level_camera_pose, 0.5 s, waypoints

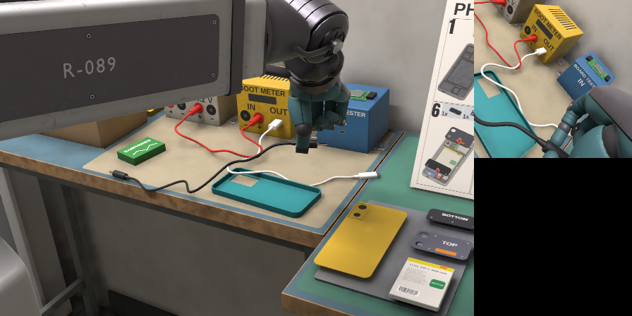R 68 392 764, -5 100 -7, 23 8 97, 0, tips 19 37 104, 20 58 104, 7 32 70, -7 29 64, -17 31 57. Base. Camera 505, -4 46 89, 100 8 0
R517598441495600493523508597000t500500500i500500500m500500500r500500500l500500500 B500500500

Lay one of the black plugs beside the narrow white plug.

R539608467494600495540507591000t502510495i501491495r500500499l501500501
